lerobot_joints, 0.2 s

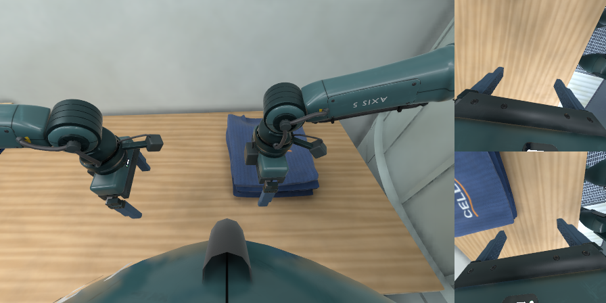R joints 103 30 -113 116 -90 66 -9, 386 -75 1026, 5 6 -100, -100 -6 -5, 104. L joints 104 58 -117 131 -99 66 -14, 360 195 1025, 11 -10 -99, -99 -5 -11, 105. Torso joints 505. Base. Head 0 48. Camera 108 0 1432, 67 0 -74, 0 -100 0
{"right_j1.pos": 102.9, "right_j2.pos": 29.6, "right_j3.pos": -113.4, "right_j4.pos": 115.8, "right_j5.pos": -89.6, "right_j6.pos": 66.2, "right_j7.pos": -9.0, "right_grip.pos": 95, "left_j1.pos": 104.2, "left_j2.pos": 58.0, "left_j3.pos": -117.1, "left_j4.pos": 130.7, "left_j5.pos": -99.0, "left_j6.pos": 66.3, "left_j7.pos": -14.0, "left_grip.pos": 95, "t1.pos": 505.5, "forward.pos": 0.0, "left.pos": 0.0, "turn_left.pos": 0.0, "pan.pos": -0.1, "tilt.pos": 48.1}

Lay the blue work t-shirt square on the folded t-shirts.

{"right_j1.pos": 102.8, "right_j2.pos": 27.2, "right_j3.pos": -112.0, "right_j4.pos": 115.9, "right_j5.pos": -88.6, "right_j6.pos": 66.5, "right_j7.pos": -6.6, "right_grip.pos": 100, "left_j1.pos": 105.7, "left_j2.pos": 63.1, "left_j3.pos": -117.8, "left_j4.pos": 132.4, "left_j5.pos": -98.0, "left_j6.pos": 69.2, "left_j7.pos": -17.4, "left_grip.pos": 100, "t1.pos": 505.5, "forward.pos": 0.0, "left.pos": 0.2, "turn_left.pos": 0.0, "pan.pos": -0.1, "tilt.pos": 48.0}
